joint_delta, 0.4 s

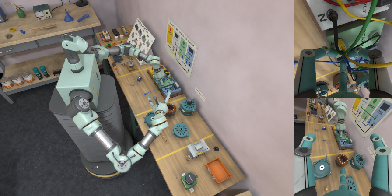R joints 46 43 -34 107 -94 72 -143, 503 -86 302, 15 93 -34, 97 -20 -11, 142, tips 0 -82 147, 71 41 147, -71 41 147. L joints 56 47 -65 93 -144 86 52, 573 278 63, 29 -11 -95, 78 60 17, 26, tips 0 20 133, 20 -11 132, -17 -10 133. Torso joints 417. Base. Camera 370 -792 1220, 4 62 -78, 100 -7 0

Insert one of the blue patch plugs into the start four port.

R500500500500500500500500 L522489486481508530482498t500501500i497501502m500500500 B500500500
